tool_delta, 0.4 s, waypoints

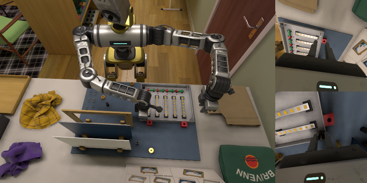R 28 872 364, 0 100 0, -5 0 -100, 23. L 322 733 348, 0 100 0, -6 0 -100, 26. Base. Camera 1726, 0 86 52, 100 0 0

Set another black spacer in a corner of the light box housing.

R406488453 L414583535500492500500 B500500500
